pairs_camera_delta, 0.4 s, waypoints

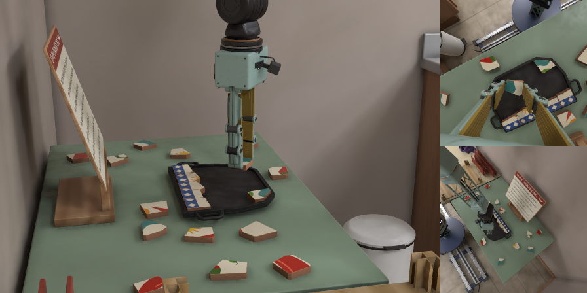R 48 15 1476, 0 95 31, -40 29 -87, 53. Base. Camera 539, -1 -95 -30

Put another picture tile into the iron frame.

position x=+20 y=+21 z=-51 rotation rx=-0.4 ry=+33.8 rz=+10.6 grip=-4 | base forward=+0 left=+0 turn_left=+0.0
